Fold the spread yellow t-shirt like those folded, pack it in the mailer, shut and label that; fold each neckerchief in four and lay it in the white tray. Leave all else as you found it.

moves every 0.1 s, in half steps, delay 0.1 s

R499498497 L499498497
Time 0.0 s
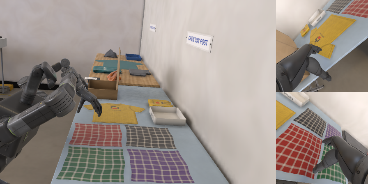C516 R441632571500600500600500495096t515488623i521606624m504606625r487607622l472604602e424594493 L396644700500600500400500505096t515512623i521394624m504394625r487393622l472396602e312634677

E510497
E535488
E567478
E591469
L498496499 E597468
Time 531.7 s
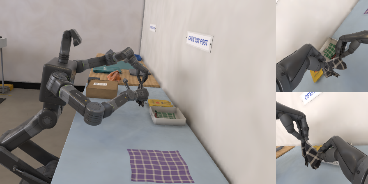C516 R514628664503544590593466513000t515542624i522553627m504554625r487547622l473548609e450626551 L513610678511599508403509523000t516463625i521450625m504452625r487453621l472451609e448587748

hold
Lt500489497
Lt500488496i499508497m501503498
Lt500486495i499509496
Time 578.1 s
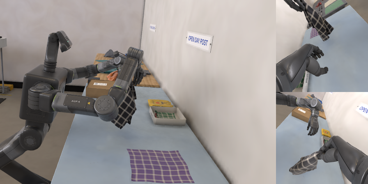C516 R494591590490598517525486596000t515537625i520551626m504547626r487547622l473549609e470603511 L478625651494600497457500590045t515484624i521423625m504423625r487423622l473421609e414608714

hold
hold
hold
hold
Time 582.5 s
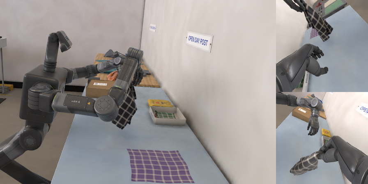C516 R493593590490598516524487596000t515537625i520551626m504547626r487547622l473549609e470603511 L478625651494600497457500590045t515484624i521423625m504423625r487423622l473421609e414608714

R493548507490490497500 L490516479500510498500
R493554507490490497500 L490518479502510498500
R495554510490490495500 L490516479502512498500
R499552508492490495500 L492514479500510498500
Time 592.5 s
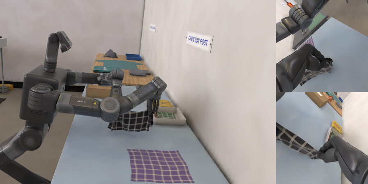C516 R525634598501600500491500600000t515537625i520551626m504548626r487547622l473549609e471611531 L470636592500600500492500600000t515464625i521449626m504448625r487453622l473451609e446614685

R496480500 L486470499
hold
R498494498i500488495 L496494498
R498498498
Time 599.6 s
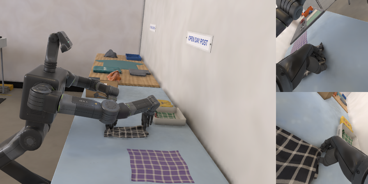C516 R521667619500600501491499600024t515527624i521567625m504566625r488567621l472569609e469619544 L464667613501600492490508599025t515473625i521433625m504434625r488433621l473432609e422629705

R490488523510508499500 L496488528510494501500
R490480505506510499500 L500482524506488500500
R487474493504512500500 L506474521504484500500
R487464487502514500500 L513464517502480500500
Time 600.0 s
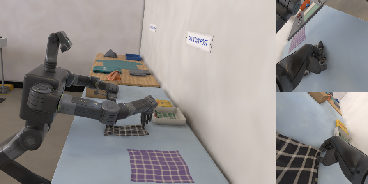C516 R519666625500600508496492600024t515527624i521567625m504566625r488567621l472569609e469620542 L464666619500600500486501599025t515473625i521433625m504434625r488433621l473432609e420626707

R487456483500514500500 L515456515500480500500
R487456483500512500500 L515456511500482500500
R487462483500508500500 L513462507500486500500
R491476485500506500500 L508476501500492500500
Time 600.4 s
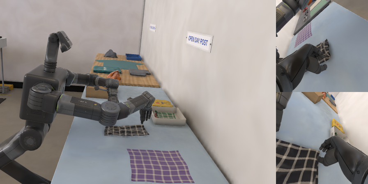C516 R517658622501600509505491599024t515527624i521567625m504566625r488567621l472569609e470617533 L467658623500600500473500596025t515473625i521433625m504434625r488433621l473432609e419622709

L504486498
hold
hold
hold
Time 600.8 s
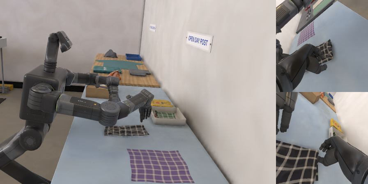C516 R516655621501600509508491599024t515527624i521567625m504566625r488567621l472569609e471616530 L468655623500600500470500595025t515473625i521433625m504434625r488433621l473432609e420621709

R495494488500506502500t500497500i500503500m500503500r500503500l500503500 L502496504500494500500t500502500i500498500m500498500r500498500l500498500
R492490475500512504500t500491500i500508500m500509500r500509500l500509500 L507492511498486502500t500507500i500493500m500492500r500493500l500492500
R487488461502520504500t500486500i500513500m500514500r500512500l501512500 L513490517496478502500t500512500i500488500m500487500r500488500l500489500
R484488456502526504500t500488500i500512500m500512500r500512500l500512500 L516490519496474504500t500513500i500487500m500487500r500487500l500489500
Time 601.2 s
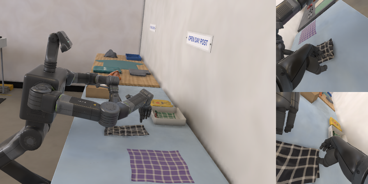C516 R516655618500600508513492599036t515521624i521572625m504573625r488573621l472575610e471616528 L469654625499600499464501593034t515477625i521429626m504428625r488428621l472426609e419621709

R480490454501530506500 L519490518496470504500
R479490458501530506500e493486441 L521490516496470504500l500496500
R477494460501530506500e491484445 L521494512496470504500l500497500
R477494462501528506500t500499500 L523496510496470504500
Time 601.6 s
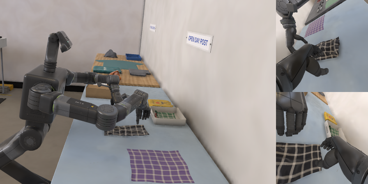C516 R512653610498600510533492594055t515512624i521582625m504582625r488583621l472584610e470615515 L473653628497600495446503584055t515488625i521418625m504418625r488418621l472417609e416620711

R477496464501528506500 L522496506496470504500
R475498468501528506500 L522498502496470504500
R470500469501528506500 L524500498496470502500
R466504471503528506500 L529502492494470501500
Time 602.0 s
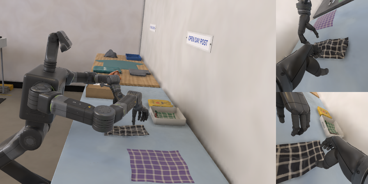C516 R507653603496599511551492585056t515511624i521582625m504582625r488583621l472584610e468613505 L478653630496599491430504571056t515488625i521418625m504418625r488417621l472415609e415620711

R464506471503526506500 L529506488494472501500
R462510473503526506500 L532508483494472501500
R462512475504526504500 L532512479494470501500
R462516477504526504500 L530516476494470501500e526512482
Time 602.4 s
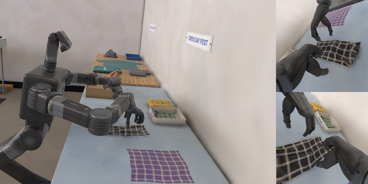C516 R501655598495599514567493574056t515511624i521582625m504582625r488583621l472584610e465613498 L484655627497599486417505555056t515488625i521418625m504418625r488417621l472415609e418621709

R468518479503526506500 L524518476494470501500
R473520484503526506500e491510485 L520518476494470501500
R482522495504526504500 L512520475496470502500
R488524503504526502500 L506526474496470500500
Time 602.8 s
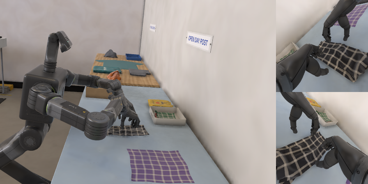C516 R495659594494598518579494561056t515511624i521582625m504582625r488583621l472584610e462616493 L490659623499598481407506536056t515488625i521418625m504418625r488417621l472415609e423624706

R493534511502526502500 L502534478498472500500
R495542516500524500500 L499542482500476500500
R497542514500516500500 L499540490500486500500
R498534506 L498534496
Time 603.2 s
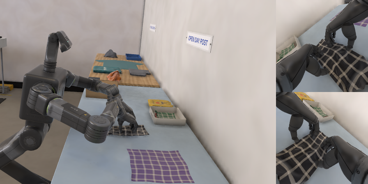C516 R494666596497598520589494546056t515511624i521582625m504582625r488583621l472584610e463621496 L491666619502598480402506519056t515488625i521418625m504418625r488417621l472415609e426630702

R498518500 L498518500
hold
L498508500502500500500
Lt501501500
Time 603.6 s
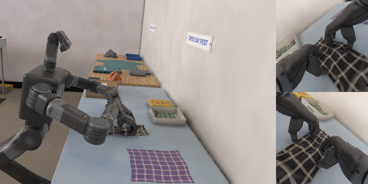C516 R494669597497598520589494545055t515512624i521582625m504582625r488583621l472584610e463624497 L490669619502598480402506518055t514488625i521418625m504418625r488417621l472415609e425632701

hold
Rt500505500i500495500m500495500r500495500l500496500 Lt500495500i500505500m500505500r500505500l500506500
hold
Ri500495500m500495500r500495500l500497500 Li500505500m500505500r500505500l500506500
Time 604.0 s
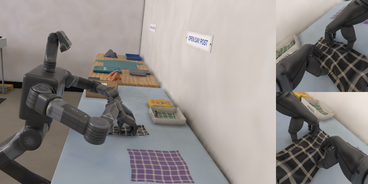C516 R494669597496598520589494545052t515512624i521579625m504579625r488580621l472582610e463624497 L491669619502598480402505518053t515488624i521420626m504420625r488420621l472419609e426632701

Rt500505500i500495500m500495500r500495500l500497500 Li500505500m500505500r500505500l500506500
Ri500495500m500495500r500495500l500497500 Lt500496500i500505500m500505500r500505500l500506500
Rt500505500i500495500m500495500r500495500l500497500 Lt500495500i500505500m500505500r500504500l500506500
Ri500495500m500495500r500495500l500496500 Lt500495500i500505500m500505500r500505500l500505500
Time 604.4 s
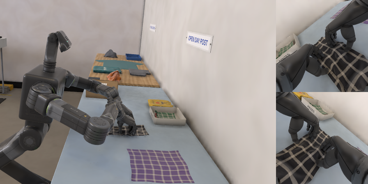C516 R494669597496598520589494545043t516515624i521573625m504573625r488574621l472578610e463624497 L490669619502598480402505518045t515487624i521427626m504427625r488426621l472427609e426632701

Rt499505500i500495500m500495500r500495500 Lt500494500i500506500m500505500r500504500l500505500
Rt499505500i500495500m500495500r500495500l500496500 Lt500494500i500506500m500505500r500504500l500505500
Rt499505500i500495500m500495500r500495500l500496500 Lt500494500i500506500m500505500r500504500l500505500
Rt499505500i500495500m500495500r500495500l500496500 Lt499494500i500506500m500505500r500504500l500505500
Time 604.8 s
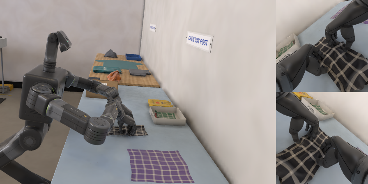C516 R494669597497598520589494545033t516519624i521567625m504567625r488567621l472573610e463624497 L490669618502598480402505518034t516483625i521434626m504433625r488432621l472433609e426632701

R498506498t499505500i500495500m500495500r500495500l500495500 Lt499494500i500506500m500505500r500504500l500505500
Rt499505500i500495500m500495500r500495500l500495500 Lt499494500i500506500m500505500r500504500l501505500
Rt499505500i500495500m500495500r500495500l501494500 Lt499494500i500506500m500505500r500504500l501505500
Rt499505500i500495500m500495500r500495500l501494500 Lt499493500i500506500m500505500r500504500l500505500
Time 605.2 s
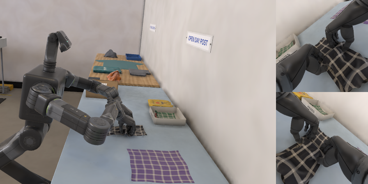C516 R494669597497598520589494545022t516524624i521560625m504561625r488561622l472567610e463624497 L490669618502598480402506518022t516477625i521441626m504439625r488437621l472440609e426632701

Rt499505500i500495500m500496500r500495500l500494500 Lt499493500i500507500m500505500r500504500l500505500
Rt499505500i500494500m500496500r500495500l500494500 Lt499493500i500507499m500505500r500504500l500505500
Rt499506500i500494500m500496500r500495500l500494500 Lt499493500i500508498m500505500r500504500l500505500
Rt499506500i500494499m500496500r500495500l500494500 Lt499493499m500505500r500504500l500505500
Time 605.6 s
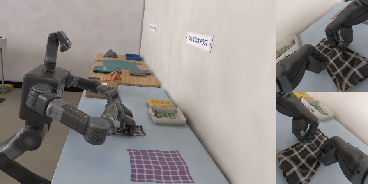C516 R494669597497598520589493545010t516530624i521554626m504555625r488554622l472559610e463624497 L491669618503598480402506518007t516469625i521449626m504445625r488442621l472446609e426632701

Rt499506500i500494499m500496501r500495500l500494500 Lt500493499m500505500r500504500l500504500
Rt500506500m500496501r500495500l500494499 Lt500493499m500499500r500504500
Rt500506500i500497499m500496500l500494499 Lt500495499r500505500
Rt500507499m500501500 Lt500493498i499504498m500501499r500507500
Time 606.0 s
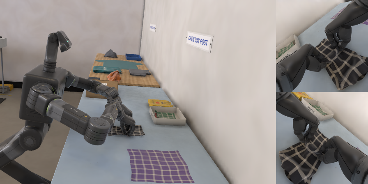C516 R494669597498598520589493545001t515535625i522550625m504551625r488548622l472551609e463624497 L491669618503598480402507518002t516466625i522451625m504448625r488447622l472451609e426633700

Rt500506498i499498499m500499499 Lt500490497i499507497m500504499
Rt500510497i499495498m500497499 Lt500488496i499508497
Rt501513496i499492497m500496499
hold
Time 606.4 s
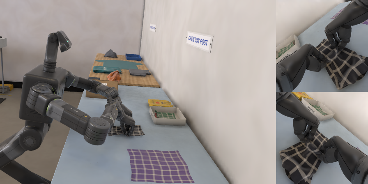C516 R494669597497598520589493545000t515536625i521551626m504551625r488547622l472548609e463624497 L491669618503598480402507518000t516465625i522450625m504449625r488453622l472451609e426633700

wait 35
R498498496 L496496504
R498486496t501518494i498490496m500495498 L496484504t501484495i498510496m500504499
R498470496t501519493 L498468502t501483494
R498456498e506470499 L500456500t501482494i498511495
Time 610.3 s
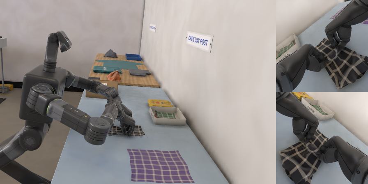C516 R494668597497598520589494545000t515536625i521551626m504551625r488547622l472548609e463624497 L490668618502598480402506518000t515465625i522451625m504449625r488453621l472451609e426632701

R498452498 L498454500
R498452498 L498452500
R498452498 L498452500
R498454498 L498454500e510474501
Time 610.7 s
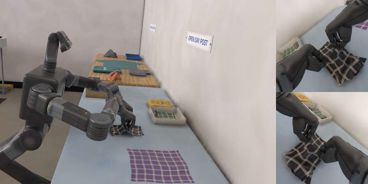C516 R494660597497598520589494545000t516537625i521552626m504550625r488547622l472548609e464618497 L491660619502598480402506518000t515464624i521449626m504449625r488453621l472451609e427629701

R498464498 L498464500e508478503
R498474500 L498472500
R498486498
hold
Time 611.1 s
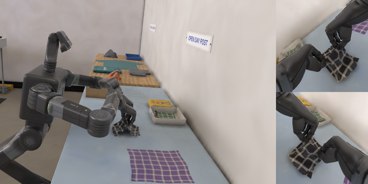C516 R494652597497598520589494545000t516537625i521552626m504550625r488547622l472548609e465615497 L490652618502598480402506518000t515464624i521449626m504449625r488453621l472451609e429625701

L498498500
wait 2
R500486498 L500486498
R502474496500502498500 L504474496500502498500
R505458492500504498500 L508458495500504498500
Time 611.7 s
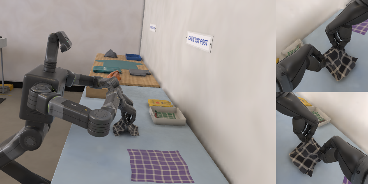C516 R494651597497598520589494545000t516537625i521552626m504550625r488547622l472548609e465614497 L491651618502598480402506518000t515464624i521449626m504449625r488453621l472451609e430624701

R505452490500506498500 L509452493500504498500
R507446489500506498500 L511446489500506498500
R507446489500504498500e500466496 L511446489
R509446487500502498500 L511446489500504496500
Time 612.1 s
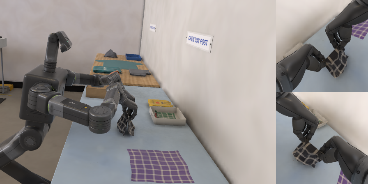C516 R495642595499598520591492542000t516537625i521552626m504550625r488547622l472548609e465610497 L493643617503598480402507521000t515464624i521449626m504449625r488453621l472451609e433620699

R509446487500502496500 L511448487500502496500
R509448485500500496500 L513448487500500496500
R511448485500500496500 L513446485500500496500
R513448483500500496500 L513448485500500494500
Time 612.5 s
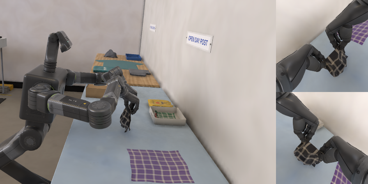C516 R497632593501598520591490541000t516537625i521552626m504550625r488547622l472548609e465604496 L496632615505598480403509522000t515464624i521449626m504449625r488453621l472451609e437616696

R515450483500500496500 L513450485
R511458485500500496500 L509460487500500496500e515474485
R509470489 L507470491
R502484494 L502482494
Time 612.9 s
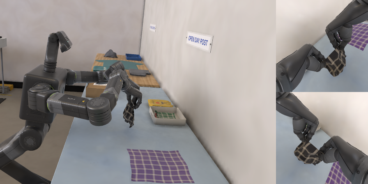C516 R501623590504598521591488541000t516537625i521552626m504550625r488547622l472548609e464600494 L499623612508598481403512522000t515464624i521449626m504449625r488453621l472451609e441611693

R500494498
R498498500
hold
hold
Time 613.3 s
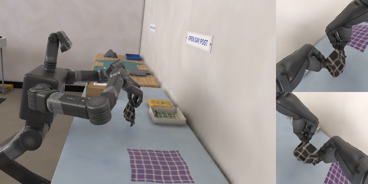C516 R501621589504598521591488541000t516537625i521552626m504550625r488547622l472548609e464599494 L499621611508598481403512522000t515464624i521449626m504449625r488453621l472451609e442609692

hold
hold
hold
hold
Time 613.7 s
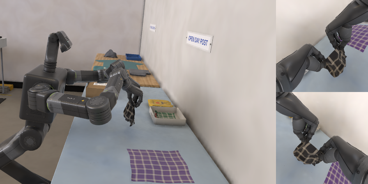C516 R501621589504598521591488541000t516537625i521552626m504550625r488547622l472548609e464599494 L499621611508598481403513522000t515464624i521449626m504449625r488453621l472451609e442609692

hold
hold
hold
hold
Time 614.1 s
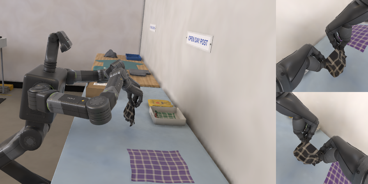C516 R501621589504598521591488541000t516537625i521552626m504550625r488547622l472548609e464599494 L499621611508598481403513522000t515464624i521449626m504449625r488453621l472451609e442609692

hold
hold
hold
B500501500
B501506500
